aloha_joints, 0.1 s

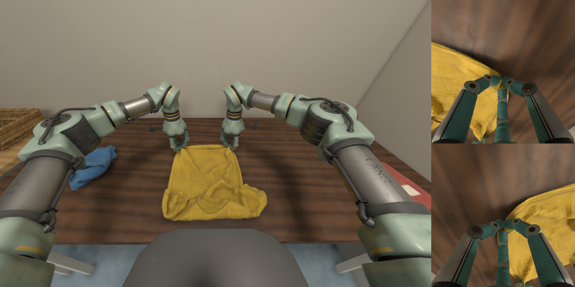R joints 96 12 -97 63 -115 106 59, 608 -71 864, 0 0 -100, -74 67 0, 2, tips 0 -7 147, 8 6 146, -9 6 146. L joints 92 26 -88 73 -126 113 57, 600 167 864, 0 0 -100, 67 74 0, 2, tips 0 5 147, 10 -7 147, -8 -6 146. Torso joints 253. Base. Head 0 40. Camera 112 1 1298, 76 0 -65, 0 -100 0
[1.602, 0.451, -1.542, 1.267, -2.207, 1.973, 1.003, 0.02, 0.000, 0.005, 0.147, 0.010, -0.007, 0.147, -0.008, -0.006, 0.146, 1.677, 0.214, -1.701, 1.097, -2.013, 1.841, 1.029, 0.02, 0.000, -0.007, 0.147, 0.008, 0.006, 0.146, -0.009, 0.006, 0.146, 0.253, 0.000, 0.000, 0.000, 0.000, 0.699]

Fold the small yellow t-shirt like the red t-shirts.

[1.632, 0.455, -1.545, 1.276, -2.198, 1.999, 0.996, 0.32, 0.000, -0.029, 0.121, -0.027, 0.016, 0.111, 0.028, 0.016, 0.111, 1.703, 0.220, -1.700, 1.117, -2.004, 1.865, 1.030, 0.31, 0.000, 0.026, 0.122, -0.029, -0.017, 0.110, 0.027, -0.016, 0.111, 0.253, 0.000, 0.000, 0.001, 0.000, 0.699]
